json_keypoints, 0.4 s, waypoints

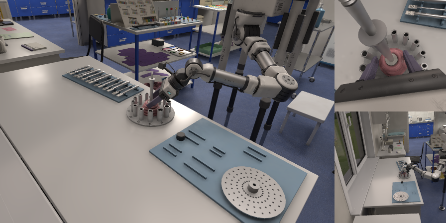R 770 -97 63, 43 -55 -72, -78 -62 0, 63. Base. Camera 1337 493 529, -64 -56 -53, -69 72 7
{"arm": {"points": [718.2, -31.4, 148.7, 802.8, -71.5, 63.0, 737.8, -122.8, 62.9]}, "base": [0.0, 0.0, 0.000]}

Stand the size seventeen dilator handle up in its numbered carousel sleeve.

{"arm": {"points": [711.1, -23.3, 243.8, 795.8, -63.5, 158.2, 730.8, -114.8, 158.0]}, "base": [0.0, -0.1, 0.000]}
